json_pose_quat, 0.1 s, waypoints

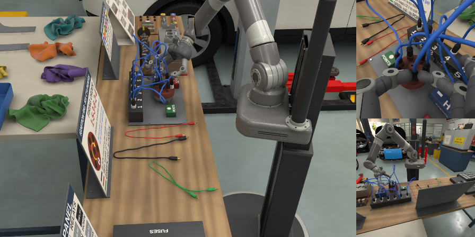R 504 -214 130, 35 73 -59, 89 -46 -4, 9, tips 0 -19 158, 30 95 176, 0 14 161, -30 98 175. Base. Camera 198 1501 1171, 11 -79 -60, -99 -17 3
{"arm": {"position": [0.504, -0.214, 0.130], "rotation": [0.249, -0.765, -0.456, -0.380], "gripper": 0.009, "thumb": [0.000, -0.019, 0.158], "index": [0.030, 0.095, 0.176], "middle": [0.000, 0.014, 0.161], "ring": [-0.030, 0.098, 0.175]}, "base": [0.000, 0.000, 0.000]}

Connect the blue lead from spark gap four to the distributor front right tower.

{"arm": {"position": [0.504, -0.214, 0.129], "rotation": [0.250, -0.764, -0.458, -0.379], "gripper": 0.000, "thumb": [0.000, -0.003, 0.149], "middle": [0.000, -0.012, 0.143]}, "base": [0.000, 0.000, -0.001]}
